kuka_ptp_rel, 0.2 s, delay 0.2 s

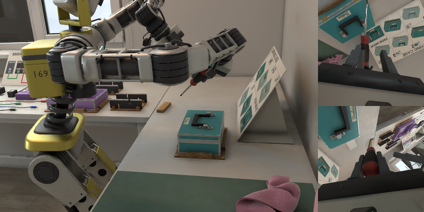R joints 91 28 -89 79 -42 77 143, 439 -2 244, -39 65 -65, -88 -5 47, 29. L joints 118 24 -95 126 79 -87 50, 395 39 287, 59 -2 -81, 64 62 45, 49. Torso joints 350. Base. Camera 281 -1114 552, 1 94 -34, 100 -3 -6

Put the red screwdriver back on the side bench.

R: PTP_REL {A1 -1.73, A2 -0.60, A3 0.20, A4 -1.66, A5 3.35, A6 -0.35, A7 3.25}
R: GRIP(0.4)
